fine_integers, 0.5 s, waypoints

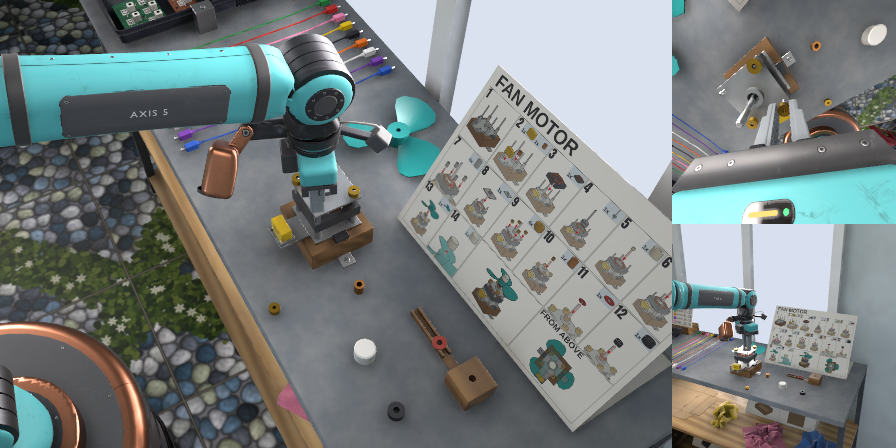R 654 82 144, 0 0 -100, -10 -99 0, 16. Camera 542 -517 926, 13 57 -81, 97 -23 0
65369,8211,14357,31333,-1628,0,1585

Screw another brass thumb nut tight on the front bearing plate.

65454,8251,14206,31358,-1196,-67,0
